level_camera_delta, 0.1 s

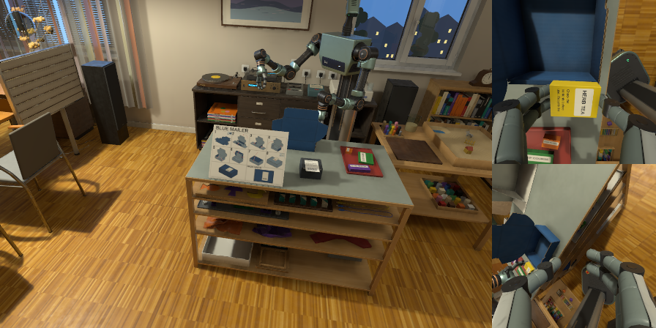R 144 659 2091, 10 85 -51, -44 50 75, 38, tips 0 -28 145, 12 27 146, -12 27 147. L 522 845 1770, 0 100 0, 20 0 98, 64, tips 0 42 145, 12 -39 147, -12 -39 147. Base. Camera 1754, 2 54 84, 100 -3 0

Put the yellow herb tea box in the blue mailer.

R500500500500500500499t500500500i500499500m500500500 L457499507500498500485t500490499i500508499m500508499 B500500500
